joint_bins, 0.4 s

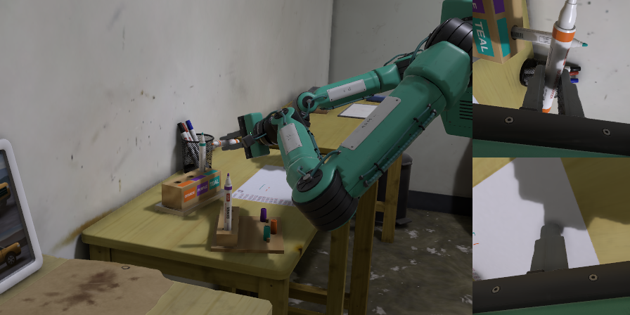R joints 68 30 -91 77 -87 56 -138, 648 -79 16, 0 43 -90, 0 -90 -43, 0. L joints 26 44 -44 117 -7 -58 -34, 653 245 156, 93 -1 -37, 36 -11 93, 15. Torso joints 715. Camera -248 1451 550, 56 -78 -28, -81 -59 2

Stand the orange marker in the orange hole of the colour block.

128 128 128 128 128 128 128 1 155 170 91 125 117 143 31 1 128
